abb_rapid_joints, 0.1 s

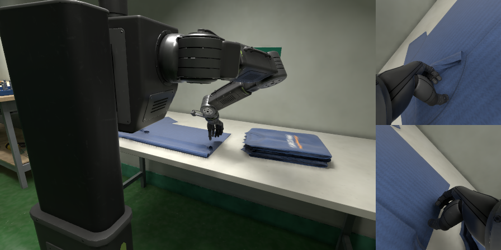R joints 87 30 -121 98 38 -56 99, 558 -114 53, 0 0 -100, 100 -7 0, 35, tips 13 16 105, 17 63 105, 3 63 105, -10 64 102, -24 65 92. L joints 48 58 -65 79 68 -46 7, 556 362 22, -14 3 -99, -96 24 14, 35, tips 12 -15 105, 18 -63 106, 3 -63 105, -10 -64 102, -23 -66 92. Torso joints 753. Base. Camera -378 -370 408, 88 37 -30, 39 -92 1
T_ROB_R: MoveAbsJ [87.1,30.3,-120.5,97.6,37.9,-56.3,98.8], vmax, fine, tool0;
T_ROB_R: g_MoveTo 34.9;
T_ROB_R: Set_thumb [12.8,15.7,104.8];
T_ROB_R: Set_index [17.5,63.2,105.1];
T_ROB_R: Set_middle [3.5,63.3,105.3];
T_ROB_R: Set_ring [-10.4,63.7,102.0];
T_ROB_R: Set_little [-23.5,65.0,92.0];
T_ROB_L: MoveAbsJ [47.8,58.0,-65.0,79.4,67.7,-45.8,7.2], vmax, fine, tool0;
T_ROB_L: g_MoveTo 35.0;
T_ROB_L: Set_thumb [12.5,-15.4,104.6];
T_ROB_L: Set_index [17.8,-63.0,105.6];
T_ROB_L: Set_middle [3.3,-63.0,105.4];
T_ROB_L: Set_ring [-10.4,-63.6,102.3];
T_ROB_L: Set_little [-23.3,-65.5,92.0];
Set_torso [753.3];
Set_base [0.0,0.0,0.0];

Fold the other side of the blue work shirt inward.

T_ROB_R: g_MoveTo 35.2;
T_ROB_R: Set_thumb [12.8,15.6,104.8];
T_ROB_R: Set_index [17.4,63.5,105.1];
T_ROB_R: Set_middle [3.5,63.4,105.3];
T_ROB_R: Set_ring [-10.4,63.8,102.0];
T_ROB_R: Set_little [-23.5,65.2,92.0];
T_ROB_L: MoveAbsJ [49.3,55.1,-64.9,75.7,67.9,-46.5,5.6], vmax, fine, tool0;
T_ROB_L: g_MoveTo 35.3;
T_ROB_L: Set_thumb [12.5,-15.1,104.7];
T_ROB_L: Set_index [17.8,-62.6,105.6];
T_ROB_L: Set_middle [3.3,-63.5,105.4];
T_ROB_L: Set_little [-23.3,-65.7,92.0];
